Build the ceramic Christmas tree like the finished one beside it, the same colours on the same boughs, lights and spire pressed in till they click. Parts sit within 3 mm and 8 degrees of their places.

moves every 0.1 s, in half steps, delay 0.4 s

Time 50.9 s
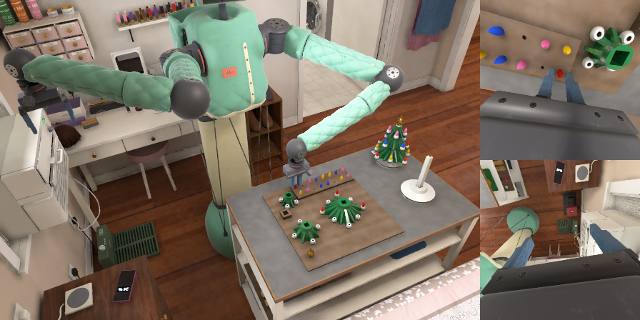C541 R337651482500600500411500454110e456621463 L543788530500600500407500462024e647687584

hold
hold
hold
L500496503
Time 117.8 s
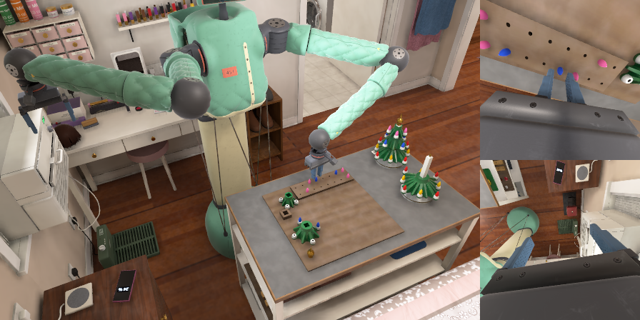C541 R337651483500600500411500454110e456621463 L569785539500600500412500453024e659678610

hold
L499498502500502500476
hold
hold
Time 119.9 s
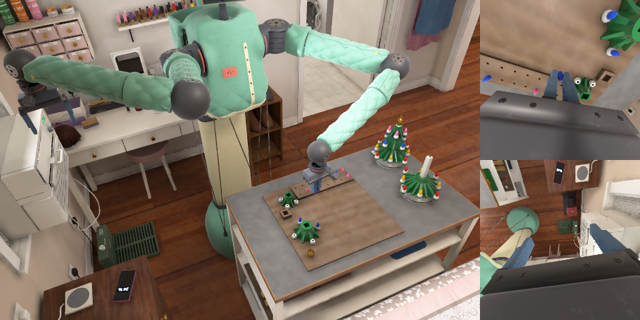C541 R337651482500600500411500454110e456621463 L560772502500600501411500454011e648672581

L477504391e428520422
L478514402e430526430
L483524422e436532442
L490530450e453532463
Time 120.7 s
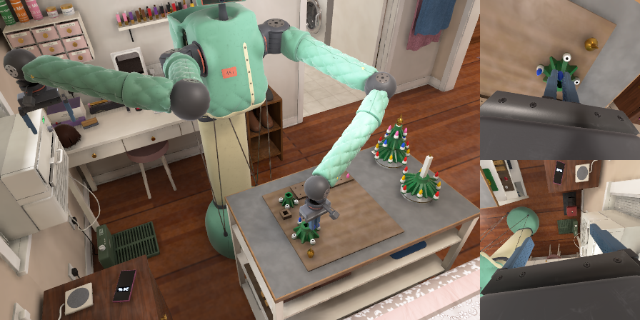C541 R337651482500600500411500454110e456621463 L551776457500600501411500454011e624677551

hold
L499508502
L500520500
L499526502
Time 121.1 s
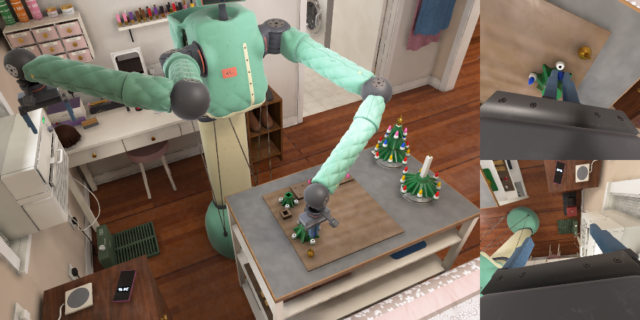C541 R337651483500600500411500454110e456621463 L550780454500600500411500454011e622680549

L500522503
L500520503
L502516504
hold
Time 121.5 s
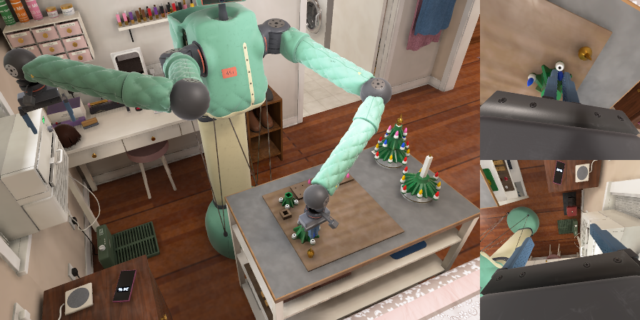C541 R336651483500600500411500454110e456621463 L550782454500600500411500454011e621681549

L500504503
hold
hold
L500518503
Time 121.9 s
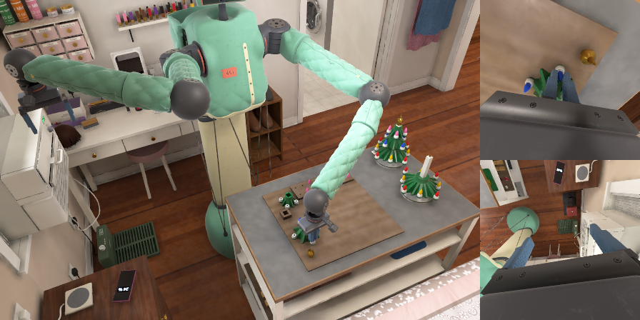C541 R337651483500600500411500454110e456621463 L550786454500600500411500454011e620684549

L500532503e480524490
L500528503e482522491
Le483518490
L500512503
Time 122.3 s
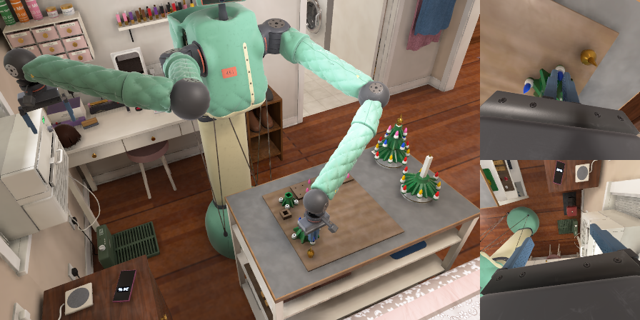C541 R337651483500600500411500454110e456621463 L550787454500600500411500454011e620684549

L500500503502500501513
L500498503
hold
hold
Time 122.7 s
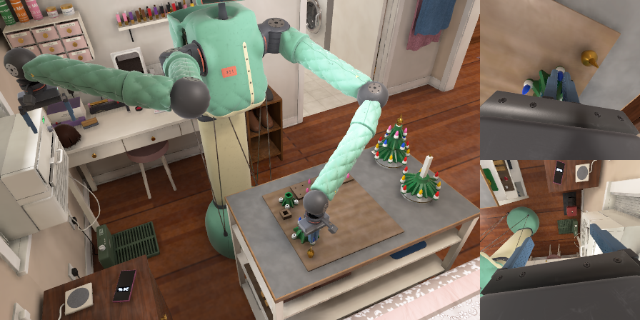C541 R336651483500600500411500454110e456621463 L550788454501600500411500454011e619685548

L500488507
L498472506
L502454507
L513438527500494500500
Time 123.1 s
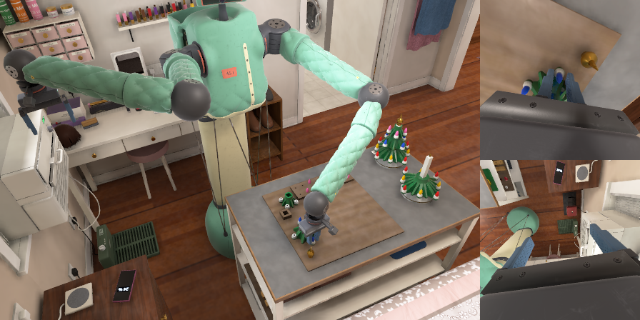C541 R337651482500600501411500454110e456621463 L550789453500600501411500454024e619685548

L526434552500486500500e542466531
L537448577500482500500e556470549
L544470595500480500500e561484563
L545492603500482500500e557500567
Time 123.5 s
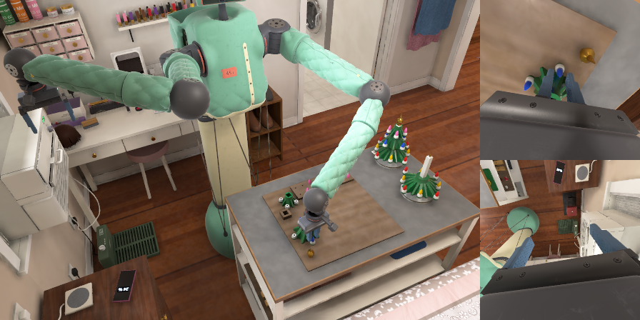C541 R337651483500600500411500454110e456621463 L550785454500600500411500454024e621682549

L547498605500480500500e556500572
L545502603500482500500e554502575
L543500599502482501500e548504573
L546500602502482501500e547500577
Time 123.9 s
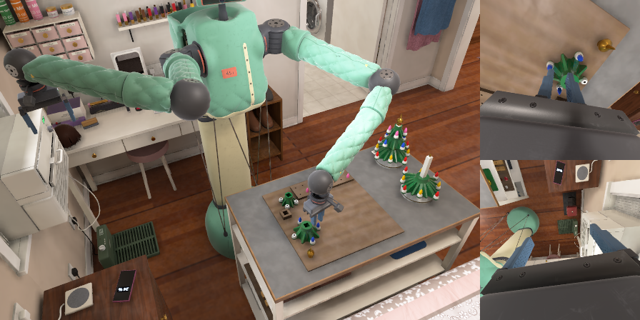C541 R337651483500600500411500454110e456621463 L556774468500600500417500444024e633675560

L545500601502482501500
L548500603500480500500
L547502605500480500500
L545500601500482500500e536498586
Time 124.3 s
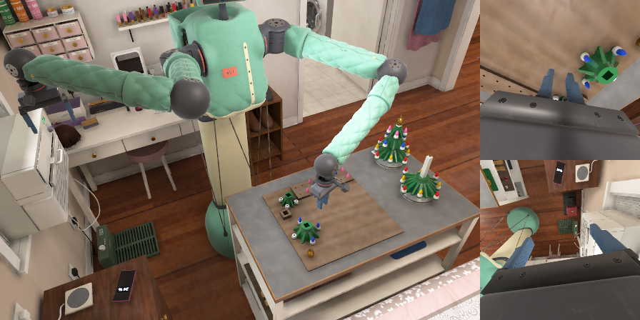C541 R337651483500600500411500454110e455621463 L566774488500600499425500434024e645674577

L546500602502482501500e532496588
L546500602500482500500e529492591
L545502601501482498500
L544504598501482498500
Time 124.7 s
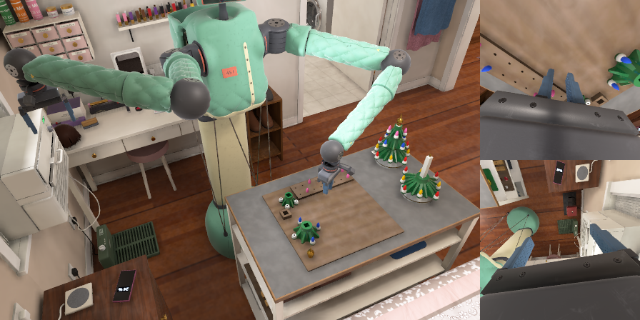C541 R337651483500600500411500454110e455621463 L575775509500600499435499424024e655674596

L544508598502482501500
L537518585500484500500
L530528570500486500500
L518530543500492500500e501506528
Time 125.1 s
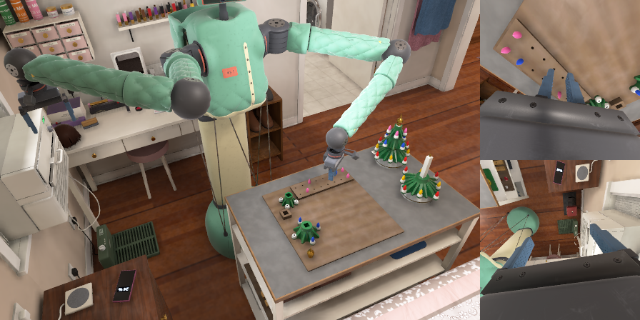C541 R337651483500600500411500454110e455621463 L584775529500600499445500417024e662672617

L509524522
L501512506
hold
L497498500
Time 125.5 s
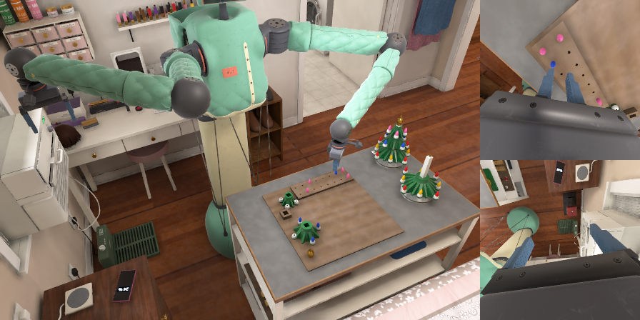C541 R337650483500600500411500454110e456621463 L592778545500600499454500411024e665673637

hold
hold
hold
L497498500
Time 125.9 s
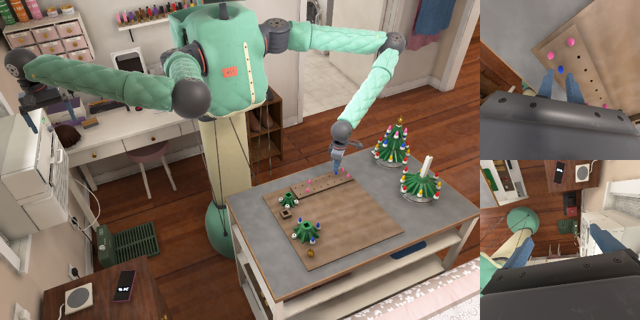C541 R337651482500600500411500454110e456621463 L594783549500600500456500410024e665673639

hold
hold
hold
hold
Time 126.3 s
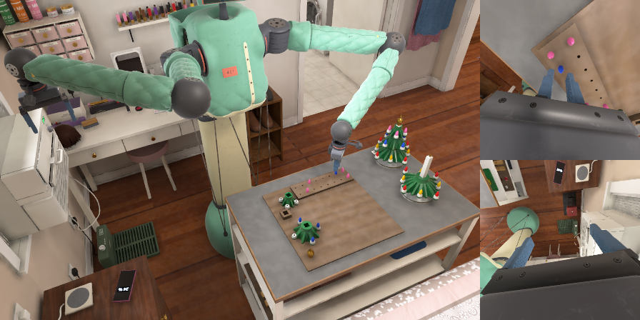C541 R337650483500600500411500454110e456621463 L594783549500600500456500410024e665673639

L499510502500498500500
L500524500
L500530500
L500526500
L499516502
